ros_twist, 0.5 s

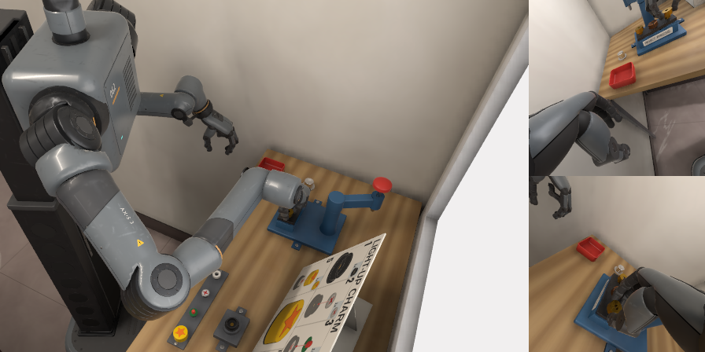R 518 -46 77, 2 0 -100, 47 88 0, 17, tips 16 31 123, 25 65 124, 6 63 124, -13 41 59. L 314 236 44, -10 -1 -99, -99 -5 11, 40, tips 17 -18 123, 26 -75 124, 6 -75 125, -13 -40 67. Base. Camera 385 -759 932, 6 70 -71, 100 -2 6

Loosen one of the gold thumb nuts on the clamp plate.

right_twist: {linear: {x: 0.003, y: 0.000, z: 0.000}, angular: {x: -0.01, y: 0.00, z: 1.91}}
right_gripper: {position: 0.002}
right_thumb: {thumb_x: 0.000, thumb_y: 0.000, thumb_z: 0.000}
right_index: {index_x: 0.000, index_y: 0.000, index_z: 0.000}
right_middle: {middle_x: 0.000, middle_y: 0.000, middle_z: 0.000}
right_ring: {ring_x: 0.000, ring_y: 0.002, ring_z: -0.003}
left_twist: {linear: {x: 0.000, y: 0.000, z: 0.000}, angular: {x: 0.00, y: 0.00, z: 0.00}}
left_gripper: {position: 0.041}
left_thumb: {thumb_x: 0.000, thumb_y: 0.000, thumb_z: 0.000}
left_index: {index_x: 0.000, index_y: 0.000, index_z: 0.000}
left_middle: {middle_x: 0.000, middle_y: 0.000, middle_z: 0.000}
left_ring: {ring_x: 0.000, ring_y: 0.000, ring_z: 0.000}
cmd_vel: {linear: {x: 0.000, y: 0.000}, angular: {z: 0.000}}
